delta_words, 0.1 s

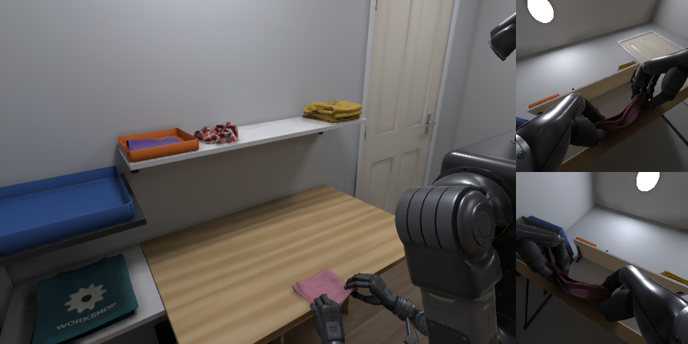R 265 698 740, -81 33 49, -28 -94 17, 1, tips 16 40 123, 20 57 125, 4 56 125, -13 52 122, -27 53 110. L 177 699 687, -5 33 94, 1 94 -33, 1, tips 15 -36 126, 20 -53 126, 4 -52 126, -13 -49 122, -28 -49 110. Base. Camera 1493, -2 35 94, 100 5 0

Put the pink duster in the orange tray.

R right 2 up 23 near 2 tipnear 1 cw 2 tipright 1 close 1t500513495i500490496m500495498r500500499l500500500 L left 1 up 23 tipnear 2 cw 2 tipright 1 close 1t502476491i499514495m500506497r500501499l501499500 B500500500
